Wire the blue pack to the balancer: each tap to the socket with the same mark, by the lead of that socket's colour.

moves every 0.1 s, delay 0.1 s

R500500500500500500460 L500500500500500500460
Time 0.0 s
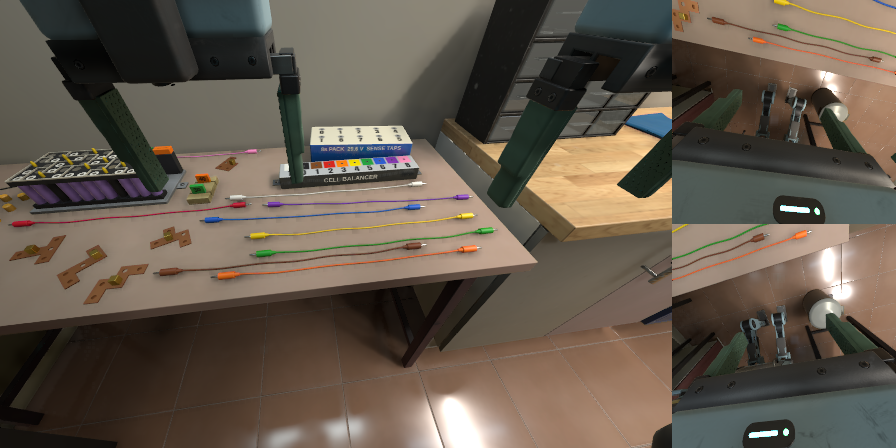C544 R549531287500600501600500510110e618505269 L477532294500600499599500510110e407499268

R497500501499501502460 L500501501500501500460
R493501502497503505460e499510508 L499502502500502501460
R488502504494505509467e500515510 L498503504499503501466
R484503507492506513500 L497504506499504502500
R482501508491507514500 L497504507499505502500
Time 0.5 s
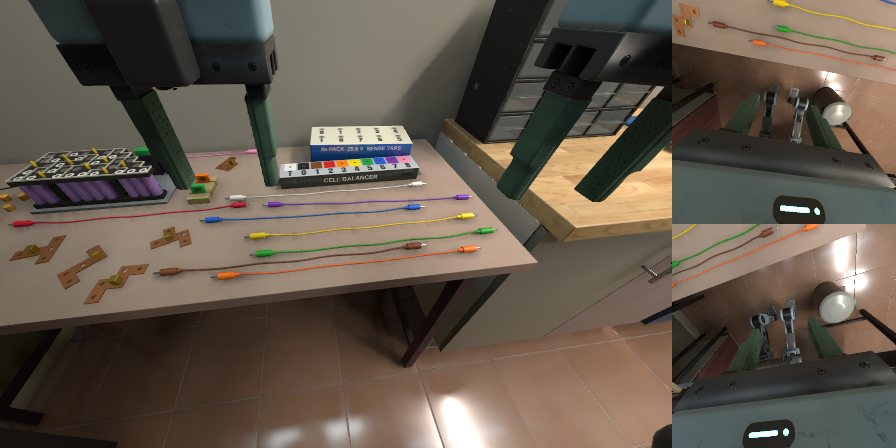C544 R545531289489599494599511504060e618508272 L476533295499600499600501507061e408499268

R482499509491508514500 L497504506498506502500
R483499510491509514500 L497505506498505502500
R483498512492509514500 L497505506499505502500
R484497513492509514500 L497504506499505502500
R484496514492509514500 L497505506499505502500
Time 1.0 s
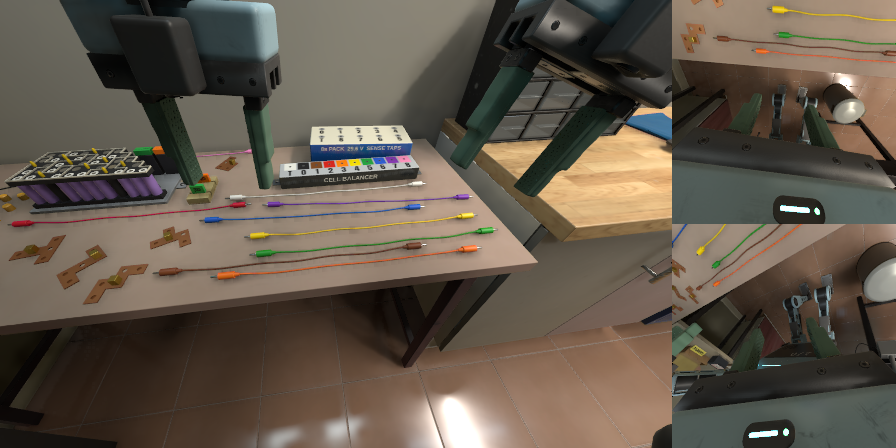C544 R535530294462591483592536485060e618514274 L475535298495600496600505496061e409501270

R485494516493510514500e503506500 L497506506498505502500
R485493518493511514500 L496506507498505501500
R486493519493511513500 L496505507499506501500
R487493520493511513500 L496506506499506502500
R488492521493511513500 L497506506498505502500
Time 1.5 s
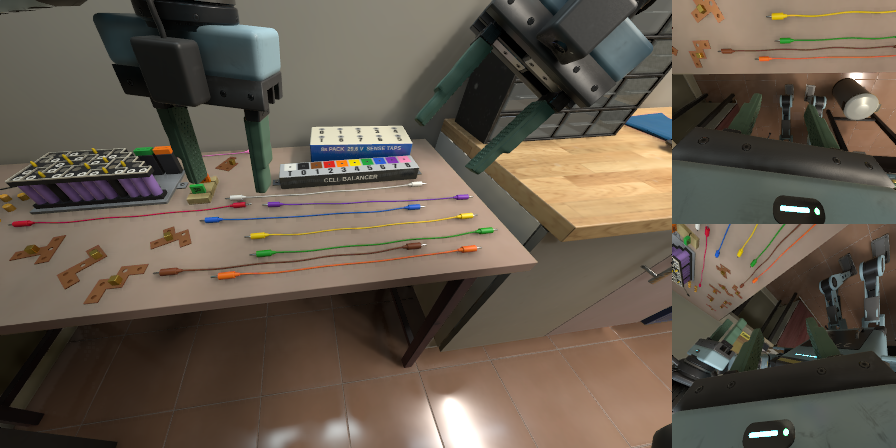C544 R527527304436575481575554462060e619519275 L473538302491599494599508486061e410504272

R489492523493511513500 L497507507498505501500
R489491525493512513500 L497507507498505501500
R490490525493512513500 L496507507498505501500
R492490526493512512500e500504501 L496507507498505501500
R493491528494512512500 L496508507498505501500
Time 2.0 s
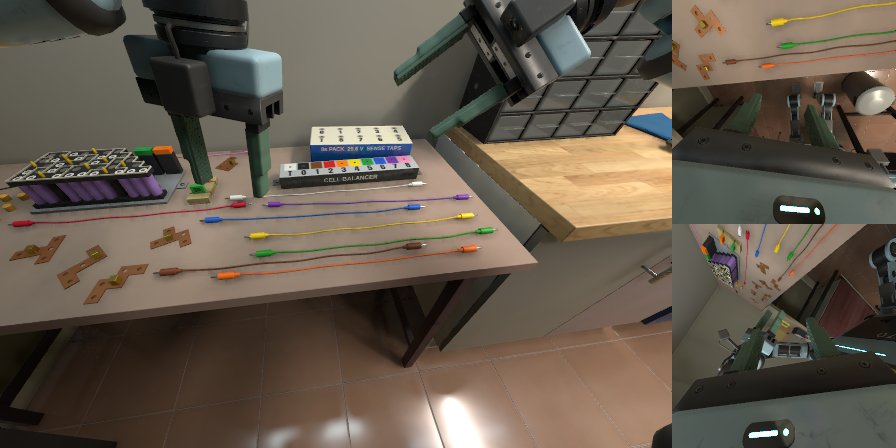C544 R522522317417554488549563440060e619524277 L471542306488599491597509476061e411507274

R493491529494513512500 L497508507499506501500e501501501
R493491530493513512500 L497508507499506501500e502498500
R494490531494513512500 L496508507498505501500e502498500
R496491532494513511500 L496509507498505501500e502498500
R496491532494514511500 L496509507498505501500
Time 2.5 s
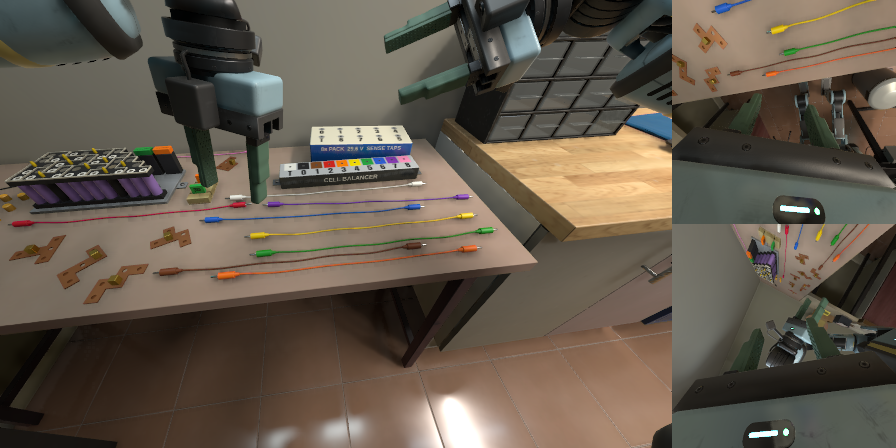C544 R518517334406533504518562424060e618527279 L469547310485598489593510466061e412508275

R497492532494514511500 L496509507498505501500
R498492532494514511500 L495509507498506501500
R498492533494514511500 L495509507498506501500
R499493533493514511500 L495509507498505500500
R499494533493514510500 L495509507498505500500e501501501
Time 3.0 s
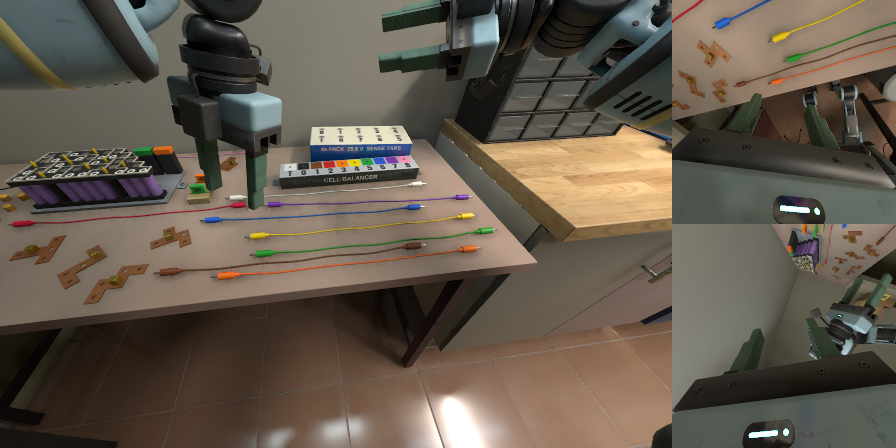C544 R517512352405515527485553416060e616530282 L466552313483598487589510456061e413510277

R499495532494514510500 L495509507499505501500e502496499
R500494532494515510500 L496508507499505501500e502497499
R501496532493515509500 L495508506498505501500e502501501
R501496531493515509500 L494508506498506501500
R500499530493515509500 L494508507498506501500
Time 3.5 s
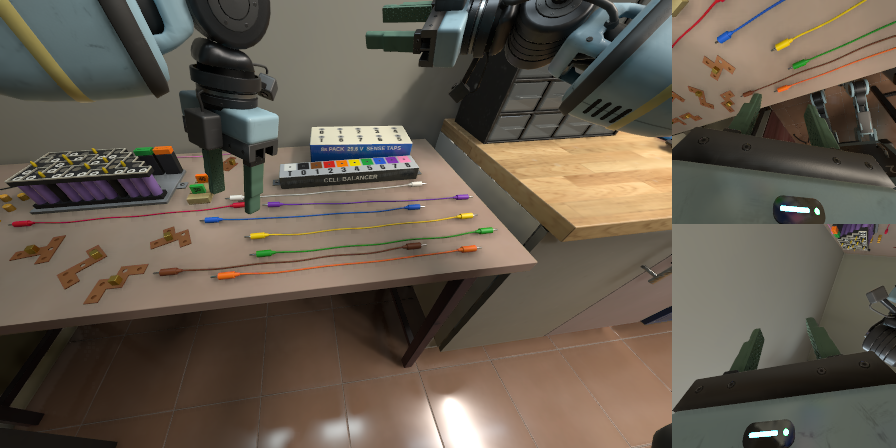C544 R517509370414503550454536419060e612528284 L463557317480597485584509447061e414510277

R501500529493515509500 L494507507499505501500
R501500527492515508500 L494507505499505501500
R501501526492515507500 L493506505498505501500e501499500
R501502524492515507500 L493505505498505502500e503496499
R502505523492515507500 L494504505499505502500e503496499
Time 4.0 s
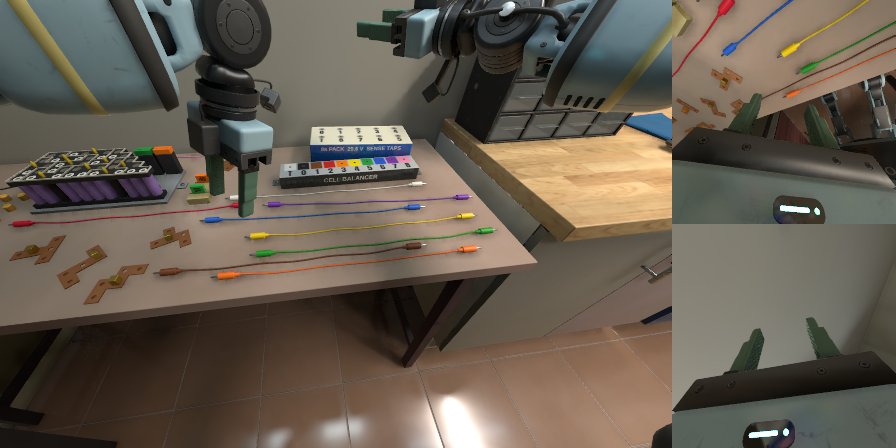C544 R517510385431499572429515431060e604516285 L460561320476596484578509438061e415512278

R504506521492516507500e470466497 L494504505499505501500e502498500
R504506519491516506500e468470497 L493502505498505501500
R503508517491515506500e467474497 L492502505498505502500
R503510514491515506500e466478497 L493502505498506502500
R503511512490515505500e467482497 L493501504498506502500
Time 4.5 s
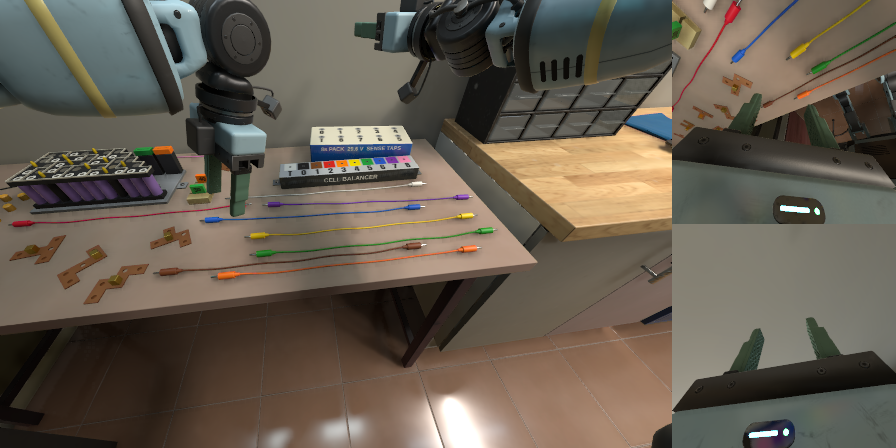C544 R519513396453504588412495454060e588499284 L456562323472595484571509430061e416511278

R504512510490515504500e467485497 L493500503499505502500
R504511507490516505500e469487496 L492498503499505502500
R505512504490516505500e474492498 L492498503498505502500
R504510502493511503500e483496499 L494498503
R502507501496505501500e493500500
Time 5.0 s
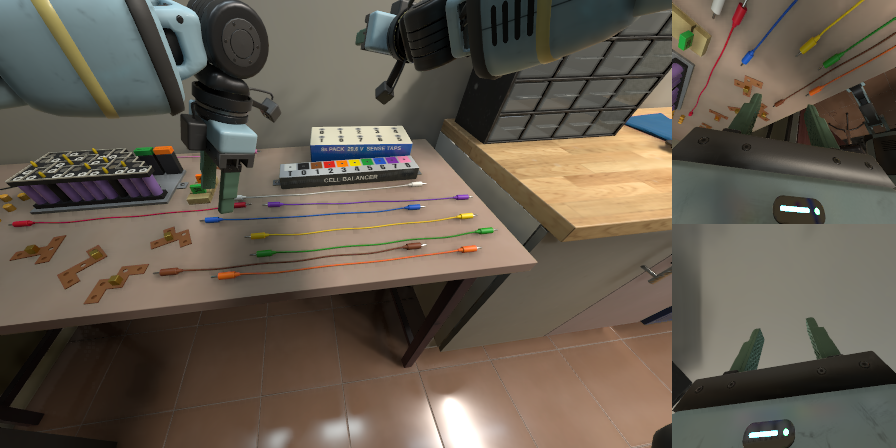C544 R521519400479518596404481482060e572492283 L452562325467593484564509423061e416512278

Re498500500
hold
hold
R501503500498504502500 L498500501499502501500
R504509500494510503500e491501501 L495498502498504502500e503496499
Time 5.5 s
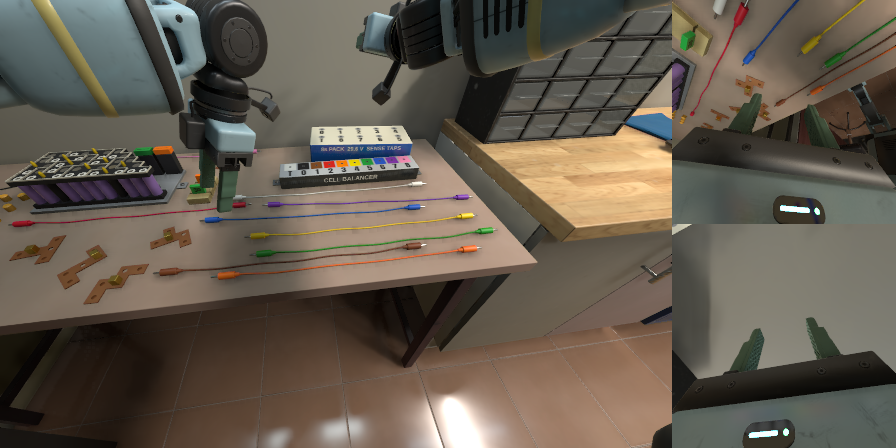C544 R522521400482520596403479486060e570492283 L452562325467593484563509423061e416512278

R506513498491514504500e493504504 L492496502498504502500e503493498
R507515496489515504500e496508506 L492494502498505502500e503492497
R507515493489515503500e499510507 L493494502498505502500e503494498
R508515491489515503500e501512508 L493493502498505503500e502496499
R509513490490515504500e501512508 L492493502498504503500e502497499
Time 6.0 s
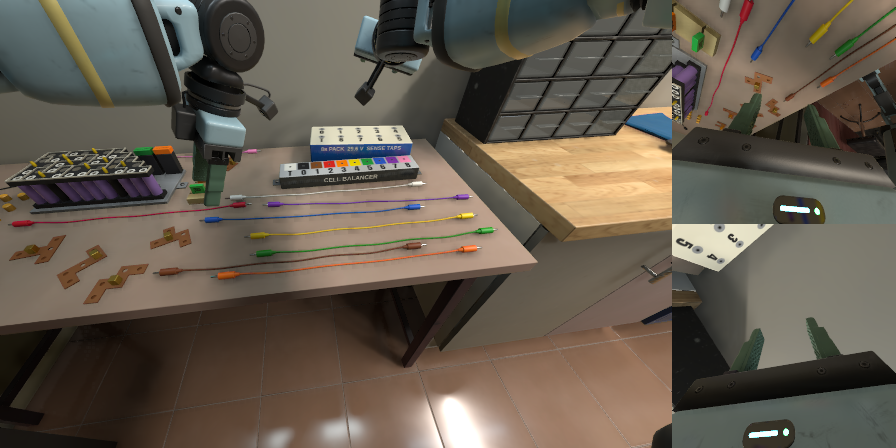C544 R525528398505537593405473516060e567494285 L448559327461591483556508417061e418509277

R509513488490515503500e499513508 L492493501497504502500
R508513485489515503500e498513508 L492491501497505502500
R507512484489515503500e497513508 L492490501497505503500
R507511482490515502500e496513508 L492489501498504503500
R507510479489515502500e496513507 L492489500498504503500
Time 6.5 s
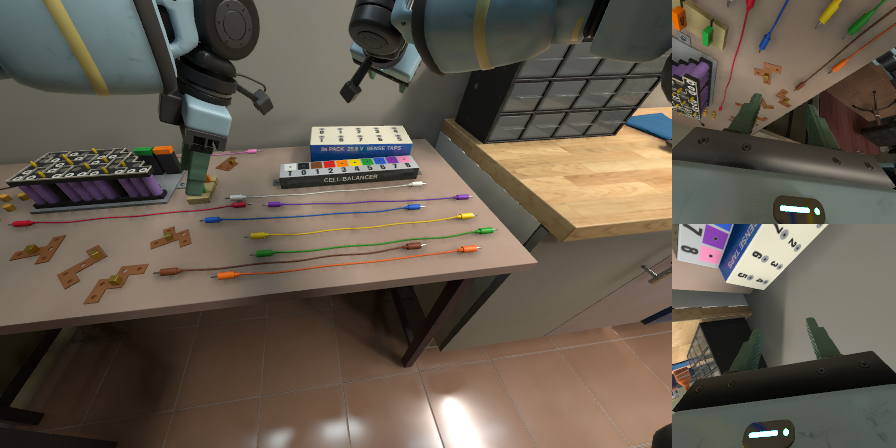C544 R530535390526556579416474547060e567501289 L443554327456588482548507412061e419507277

R507509477489515502500e493510505 L492489499497504503500e504491497
R506508476489515502500 L492488500497504503500e507487495
R505507474489515501500 L492486499497504503500e507486494
R504505473488514501500 L493486498497504502500e506487495
R503504472488514501500 L493486498496504502500e507488495
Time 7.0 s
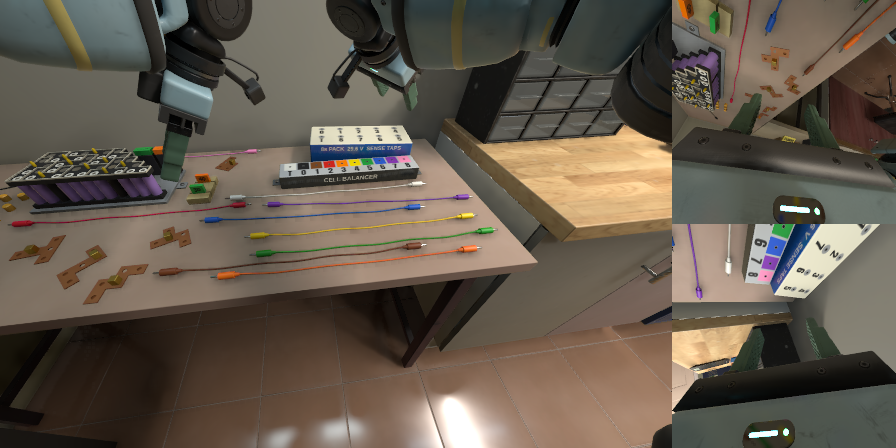C544 R533539376543571555434484573060e563505291 L439547327449584481541504409061e421501275

R502503470488514501500 L493485498496504503500e508487494
R501502472489512501500 L494487498497503503500e508489494
R501500478491510500500 L495490499498502502500e506491495
R500500486494506500500 L497494499e504494497
L499497500499501500500
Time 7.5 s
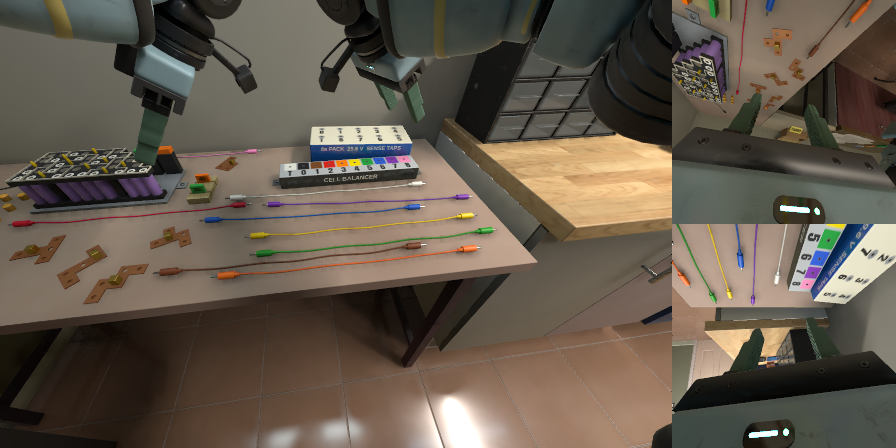C544 R534540363552580530451499587060e558505291 L435540326445581480535501407061e425496272

hold
L500500500
hold
B502502497
B507508489
B514516478
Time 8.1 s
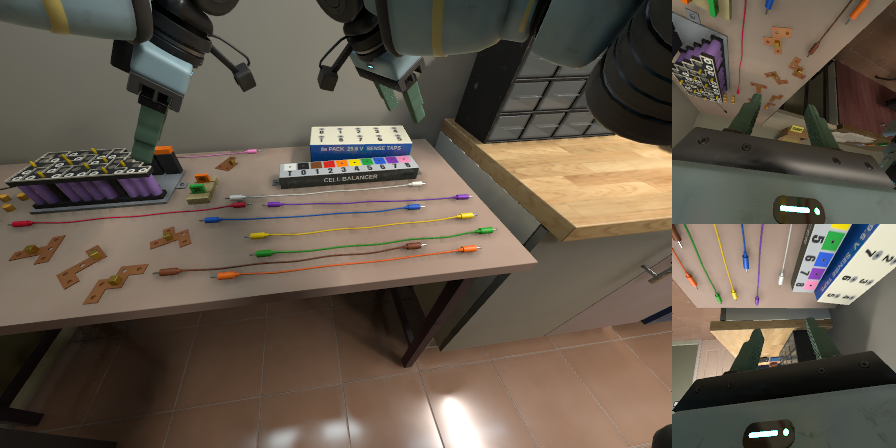C544 R533540362552581528452500588060e557505291 L435540326445581479535500406061e425495271

B520523468
B525527462
B528529458
B527529458
B525527460
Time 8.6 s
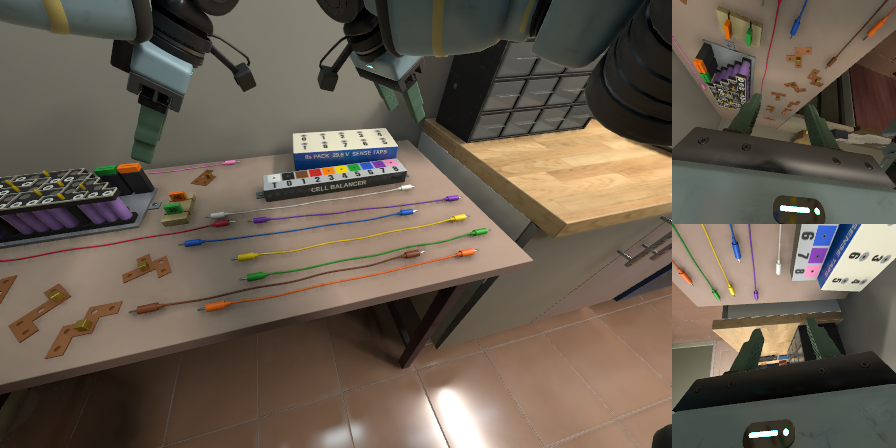C544 R534540362552581529452500588060e558505291 L435540326445581479535500406061e425495271

B522524466
B516518474
B510511484
hold
hold
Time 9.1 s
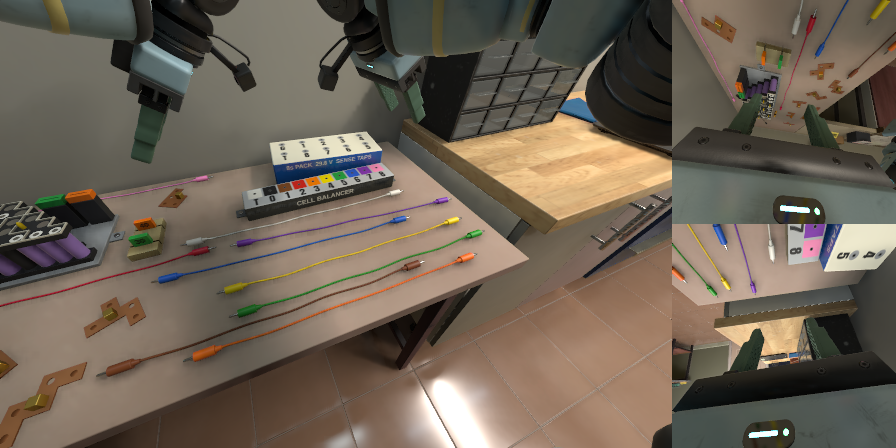C544 R534540362552581528452500588060e558505290 L435540326445581479535499406061e426495271

hold
hold
hold
hold
hold
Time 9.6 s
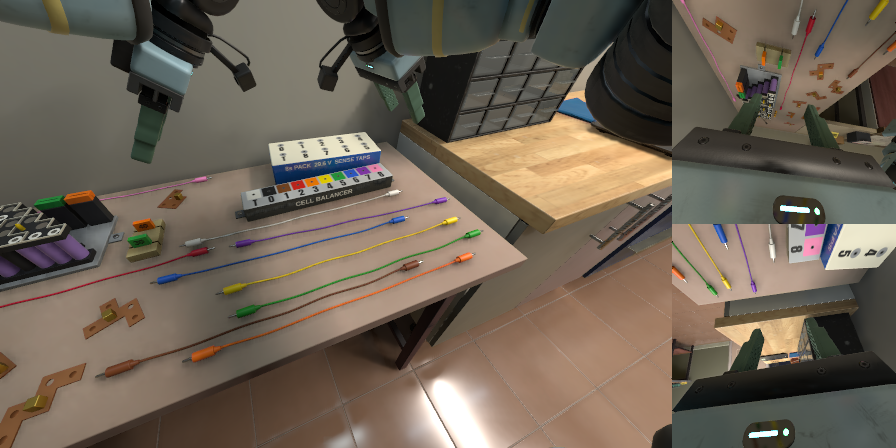C544 R533540362552581528452500588060e558505291 L435540326445581479535500406061e425495271

R500511499 L500511500
R500525499 L500524500
R500538500 L500537500
R501545500 L500545500e493514507
R501547499 L500548500e496515508
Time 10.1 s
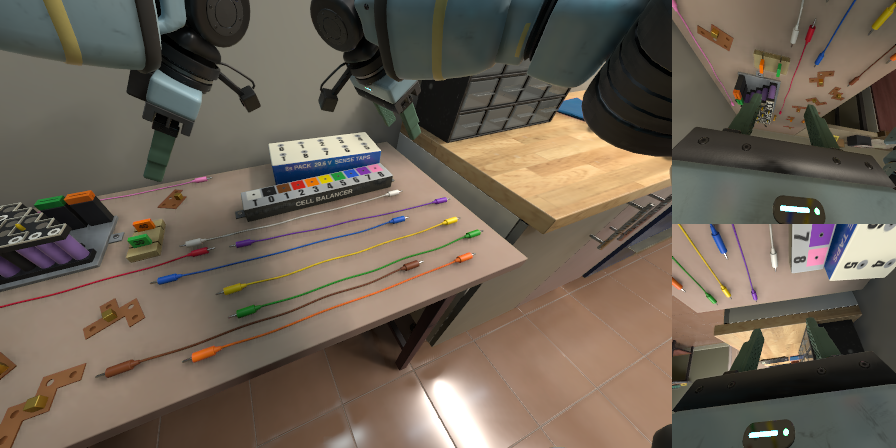C544 R533550362552581529452500588060e560508293 L435549326445581479535500406061e423498273

R500544499 L500544500e496516508
R500535499 L500535500e497514507
R500523500 L500523500
R500512500 L500512499
R500506499 L500505500
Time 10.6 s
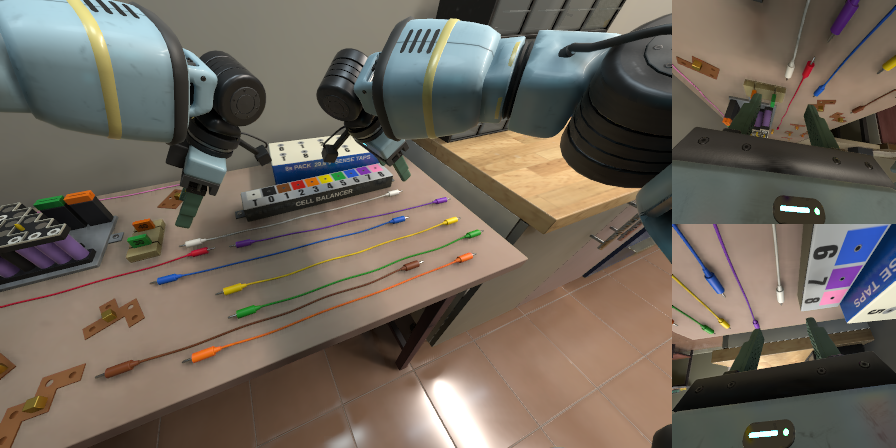C544 R534570361552581528452500588060e563517296 L435570326445581479535500406061e421506277

hold
hold
hold
R502507502502500496460 L498508498499500504460
R504517504504499493500e492504501 L495517496497500508500
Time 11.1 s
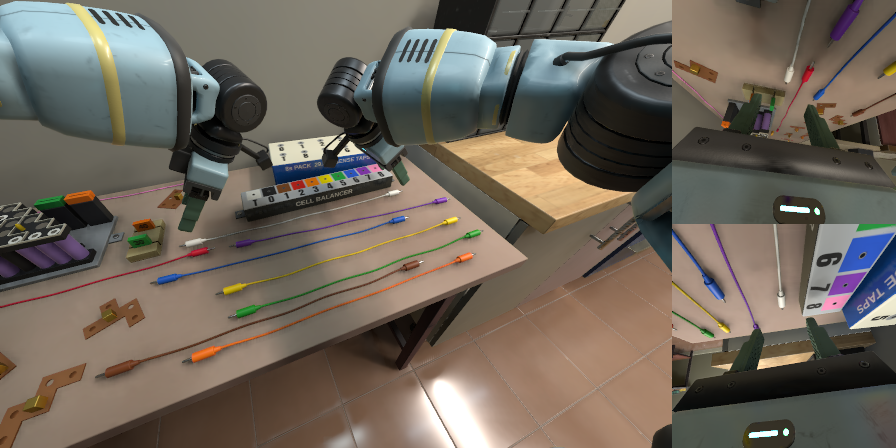C544 R534572361552580529452500588060e563518297 L435572326444581479535500406060e421506277

R504526505505498491500e491511503 L494526496496500510500
R504528505505498492500e491514504 L494529497497500509500
R503525502503499495500 L496525498498500506500
R501517501 L499517499
R500513500 L500512500
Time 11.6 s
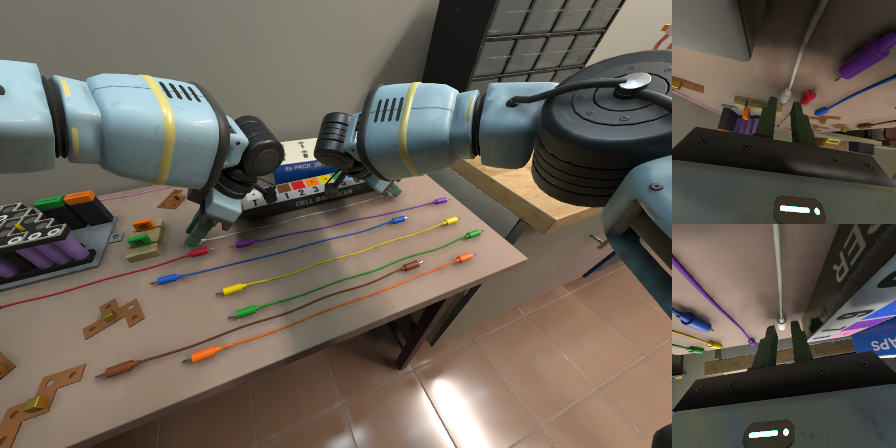C544 R536585363561571535450500587020e560523298 L433585324433570475535500406021e425514281

R500510500 L500510500
hold
hold
R500506499
R500503499499500501480 L500503501500500499480
hold
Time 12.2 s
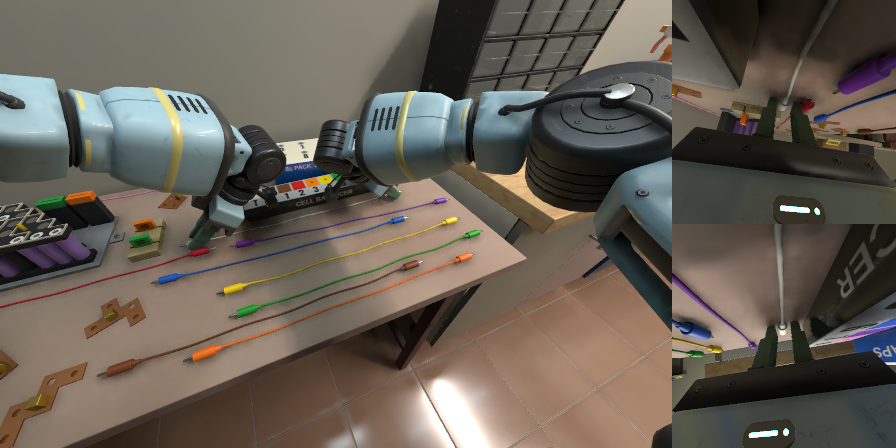C544 R536586364562570536450499587020e559525299 L432588324433570475535500406020e426516283

hold
hold
hold
hold
R499491500 L500491501
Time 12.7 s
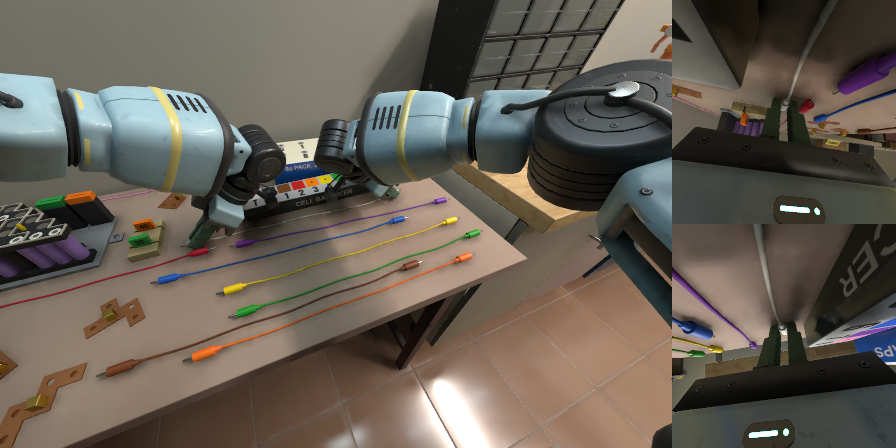C544 R536586363562570536450499587011e559525299 L433588324433570475535500406011e425516283

R497479500 L501479501501499499500e500486495
R494469499500504504500 L503470502503496498500e500481492
R491468497501508507500 L505468502505493496500
R488474497501511510500 L506472504508491494500
R486480497501513512500 L506478505510489493500
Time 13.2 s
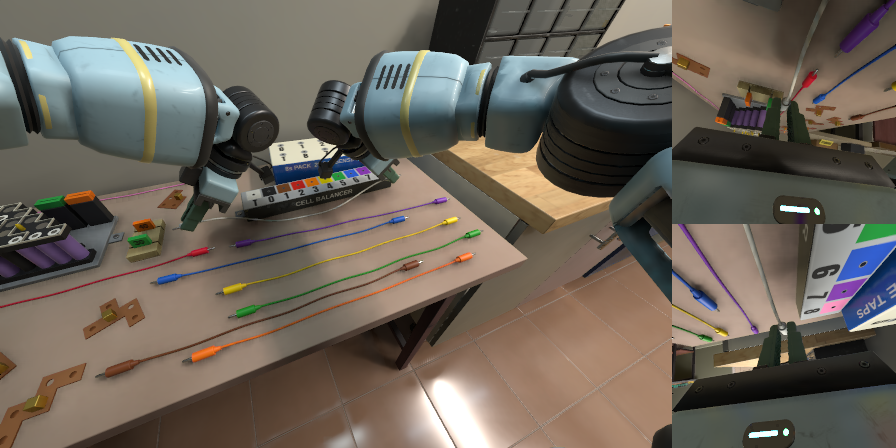C544 R533573362558575531458495590011e559520297 L434575325439575475542504409011e425509280

R485483497502514513500 L507482505510488493500
R485483497502514513500 L507482505510487492500
R486482497502513513500 L507481505510488492500
R486483497502513513500e493493498 L507481505510488492500
R485484497501514513500e491493496 L507482505511488492500
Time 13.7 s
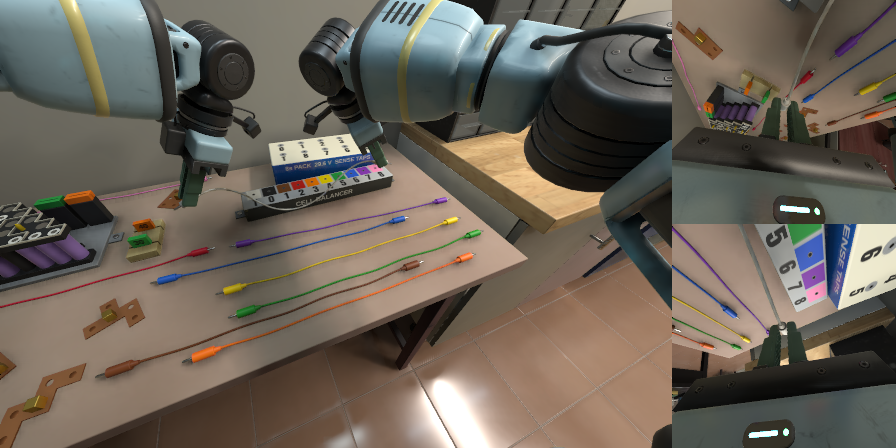C544 R525563361545587520485485598011e555517296 L438564328456587479562513423011e420504276

R485483497501514513500 L506483505511488492500e488495494
R485484497502514513500 L506484505510488493500e488497494
R485486497502514513500 L507485506510488493500
R485487497502513513500 L507486506510488492500
R485487497502514513500 L507487505510488492500e487498493
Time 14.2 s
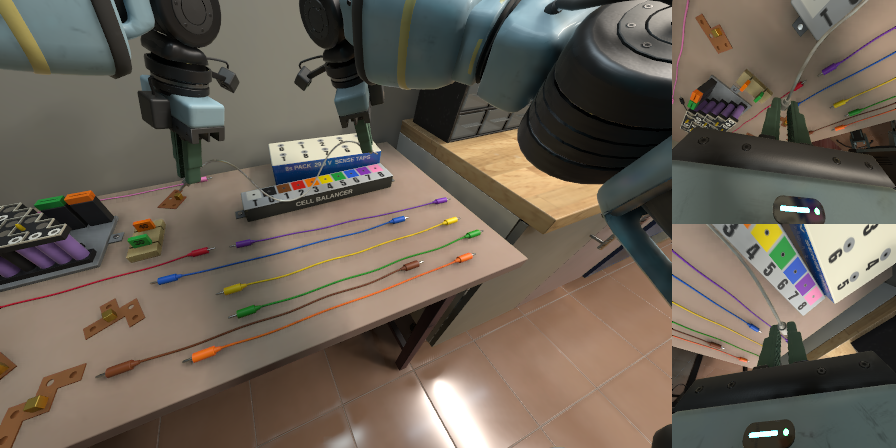C544 R516555359526595513515482597011e552514294 L442555331473596489581516443011e415501272

R485487498502514513500 L506487505511488492500e485500494
R484488498501513513500 L507488506511488492500e487500495
R485489497501513513500 L507488506510488492500e488501495
R485490497502514513500 L507489506510488493500e487504496
R484490498502514513500 L507490506511488493500e486506497
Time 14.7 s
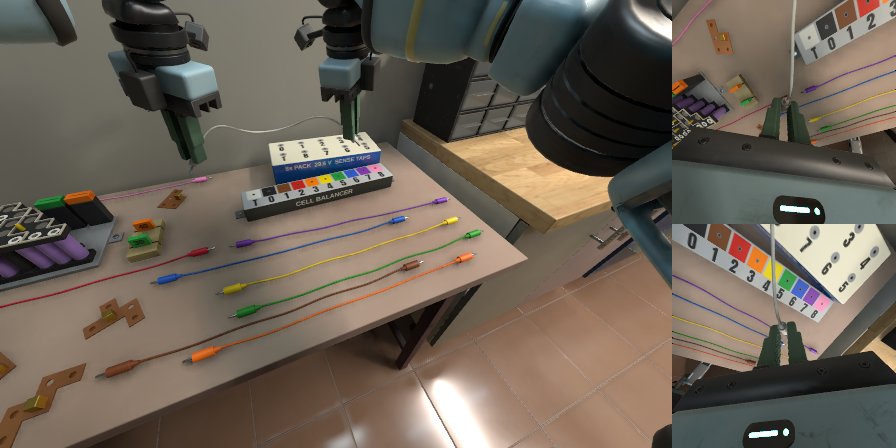C544 R508548357505599512544486589011e552512294 L446548334489599504593512466011e408500269

R483490500502513513500 L507491507511489492500e485507496
R480492502504512514500 L507494508512491492500e484509496
R477492506505511515500 L507496509513493492500e484511497
R475493510506510515500 L508499511515495493500e483515498
R472495514508509515500 L508502513516498493500e483516498
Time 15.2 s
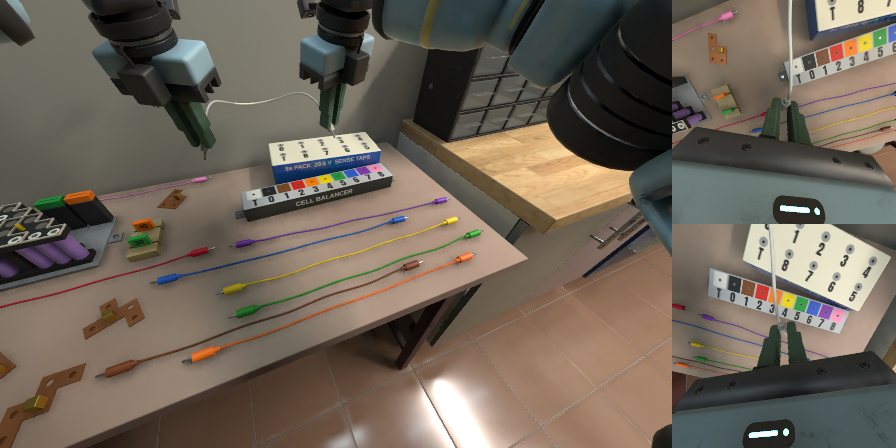C544 R497543359483596521566496575011e556511294 L450544338501597526599503485011e400504267

R470498519510506514500 L508505514517502494500e483514496
R469500523512504514500 L508508515517504495500
R467500525513504513500 L508511516517506496500
R467502526513503512500 L507514516517508496500
R468508525512502512500 L506519515517508497500
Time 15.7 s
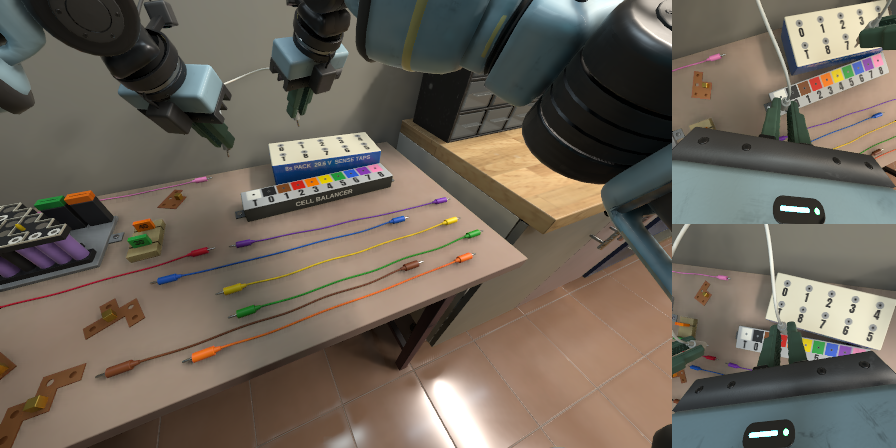C544 R480542371463583542574500567011e554514295 L454549346513583554598499479011e391512265

R473515523511501510500 L505525513515507497500
R483525515508501506500 L504530508510504498500
R492532507504501503500e504514505 L502534504e496514501
R498529502 L501530501501501500500
R500522501 L501523500
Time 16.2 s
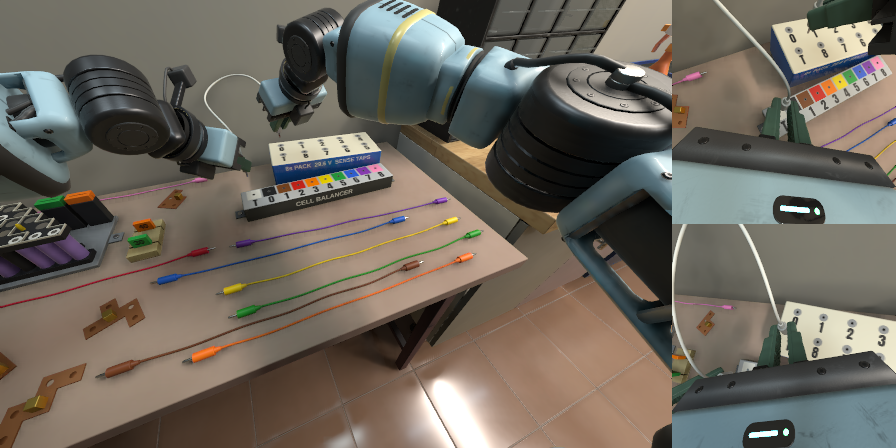C544 R470554379454571554576500565011e550523297 L457564351521571567596500471011e385523265

R500514500 L499514500
R500506500
R501501500 L500501500
hold
hold
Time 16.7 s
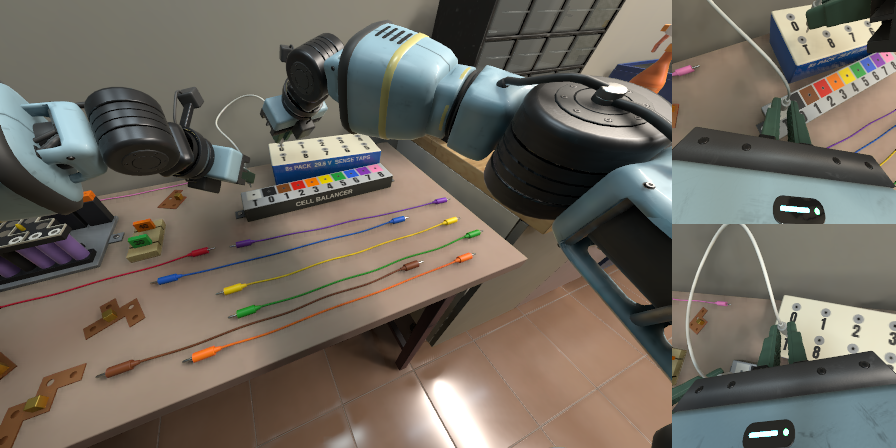C544 R470559379454571553576500565011e551526298 L457569351521571567595500470011e385526265

hold
hold
hold
R500504502 L500505501
R499509503 L500511502
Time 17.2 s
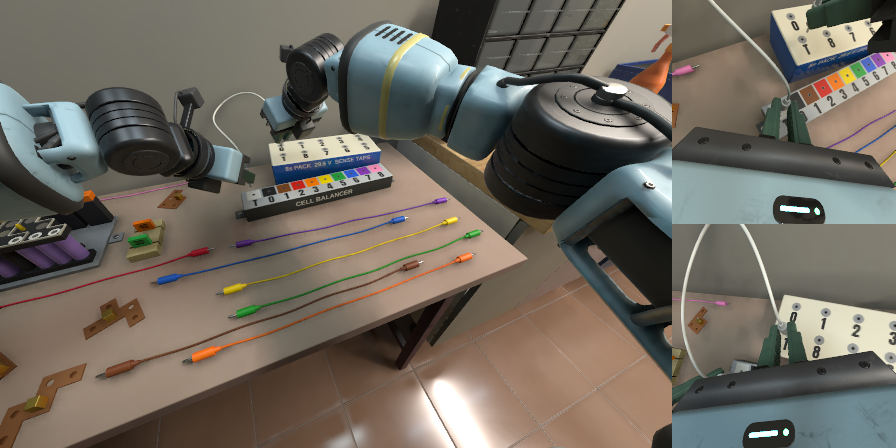C544 R470559379454571553576500565011e551526298 L457569351521571567595500470011e385526265

R499511503 L500513502
R500509503 L499511501
R500508501 L500509500
R500507500 L500507500
R500505500 L500504500
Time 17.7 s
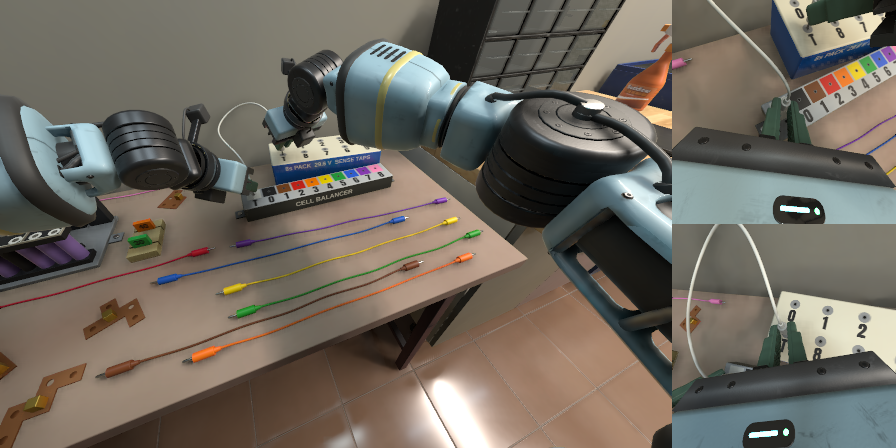C544 R470564380454571553576500565011e550529298 L457575352521571567595500470011e385529266

R500503500500500500500
hold
L500503500
hold
R500503500 L500504500
R500507500 L500508500
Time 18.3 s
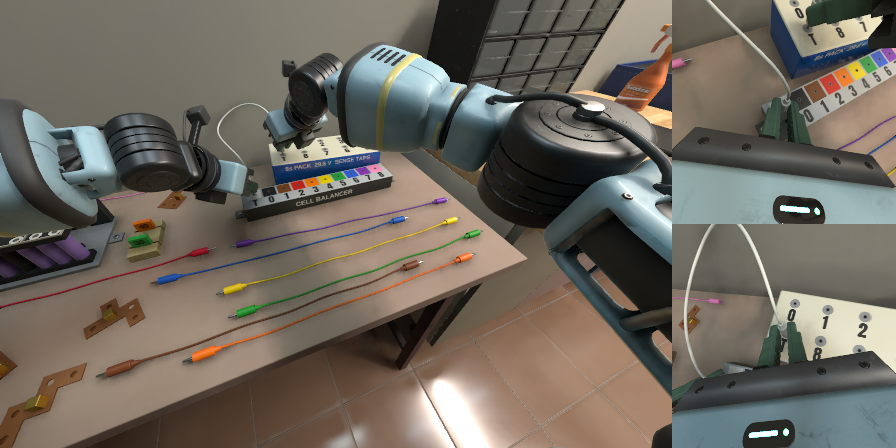C544 R470565380454570554576500565011e551530298 L457575352521570568595500470011e385530266

R500511500 L500511500
R500514500 L500514500
R500514500 L500515500
R499517500 L500518500e503503503
R499519500 L500520501
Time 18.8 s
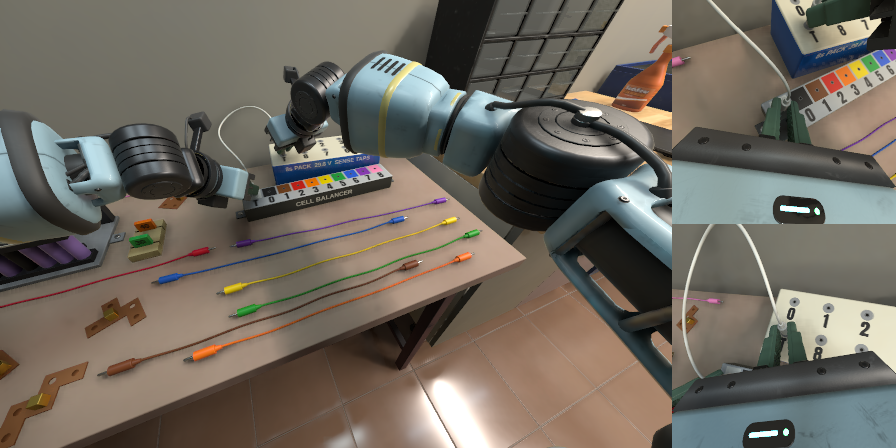C544 R470567381453569555576500565011e552531299 L456577352521569570595500470011e384532267

hold
L500515500
R499510500 L500511500
R499506500 L500507500
R499502500 L500503500
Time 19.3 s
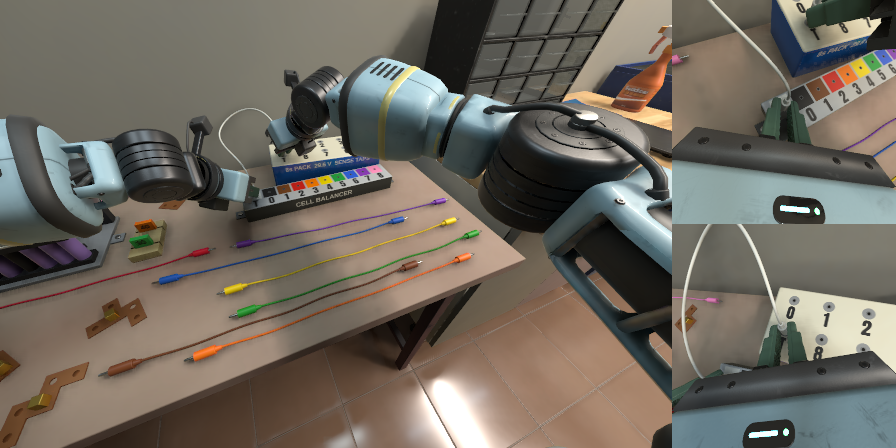C544 R470568381453569555576500565011e552532299 L456579352522569569595500470011e384532267

R500499500 L500500500
R500498500 L500499500
hold
hold
hold
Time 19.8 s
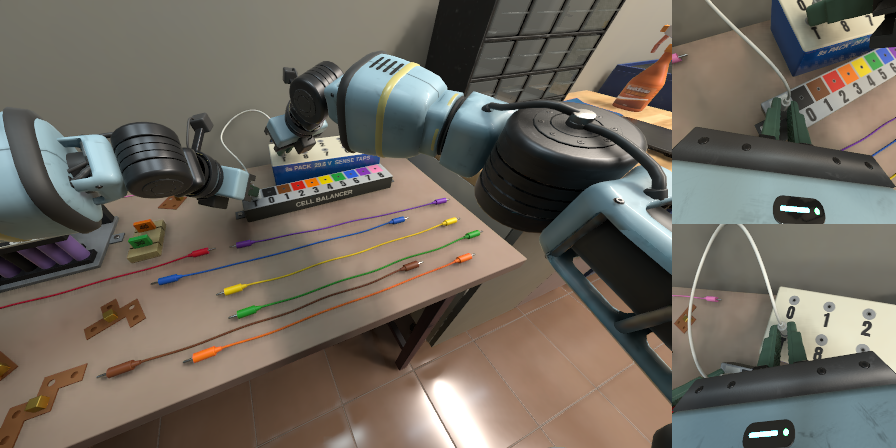C544 R470568380454571553576500565011e551531298 L457578352521571567595500470011e385531266

hold
hold
L500498499
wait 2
R500498500501500500510 L500498499501500500510
R500498500501500500509 L500498499501500500509
R500500499500500500500
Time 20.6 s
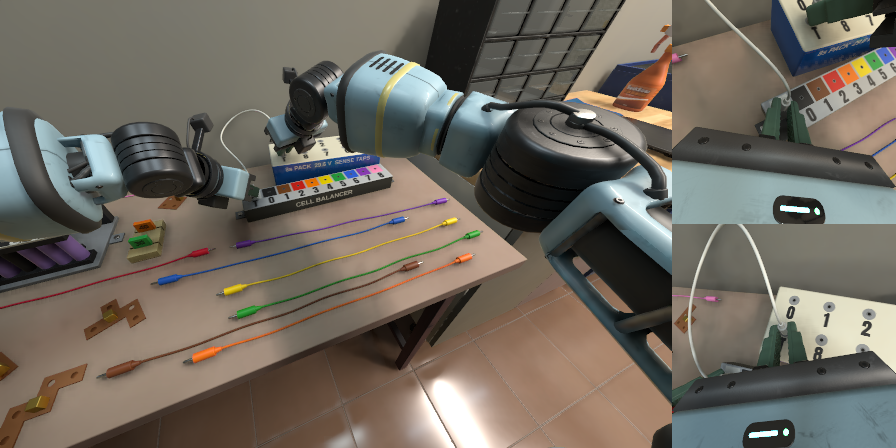C544 R470567381454571554576500565018e551531298 L457578352521571567595500470011e385531266

hold
hold
hold
R501499499 L499500498
R505492494 L498492492
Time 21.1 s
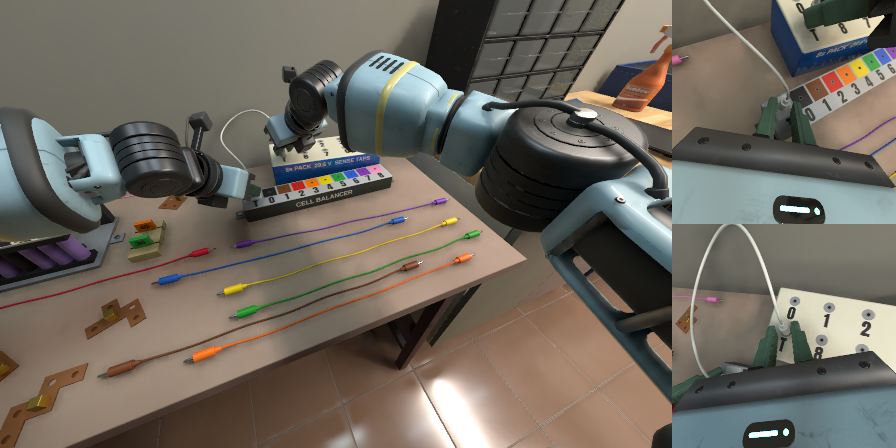C544 R470567381454571554576500565020e551531299 L457578352521570568595500470020e385531266

R510482489e519483500 L495482486499500500500e496497497
R515476484500499499500e524478499 L489476481498501501500e489485485
R519477482499497497500e527479497 L481474478497502503500
R521481480498494495500 L470474479495503505500
R523484480498492493500 L461476482492505507500
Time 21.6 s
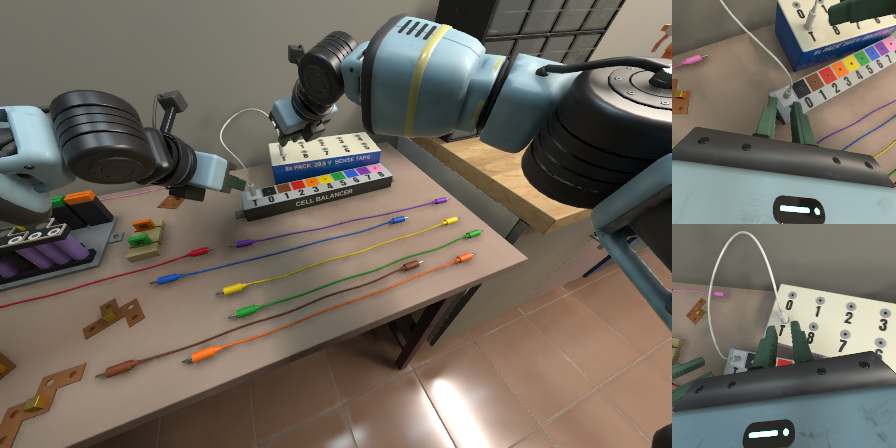C544 R476557374454572553574498567020e561522298 L451567344520572566595501469020e379524259

R523488480497491491500 L457479483491506508500
R523489481497491491500 L456479483491506508500
R524489481498491491500 L455479483491506508500
R524489480497491491500 L455478483491506508500
R525489479497491491500 L454480482490505508500
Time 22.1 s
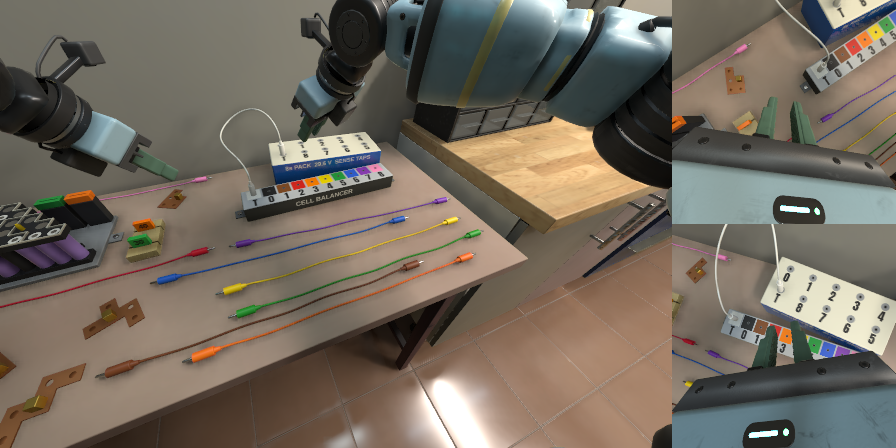C544 R489550363458580543562491578020e574516295 L428555334516584552590509458020e371521247

R525491479497491491540e517488493 L453483482490505508540e493502488
R525492479497490490500 L452486482490506509500
R525493479497490490500 L451489482490506509500
R527495478497490490500 L450492481490506509500
R528497478497490490500 L449495481490506510500
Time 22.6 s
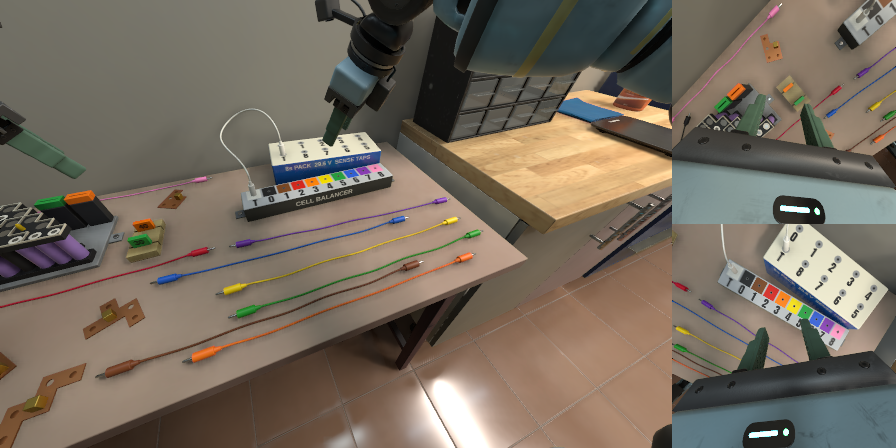C544 R502545351467589532544485588053e583511292 L402545324507594534583514446057e367521240

R527498478497490490500 L449497481490506510500e497497491
R527499478497490490500 L448499481490506510500e497497491
R527499477497490490500 L448500481490507510500e497499492
R527499477497490490500 L449501481490507510500
R527499477497490490500e515501494 L448501481490506510500
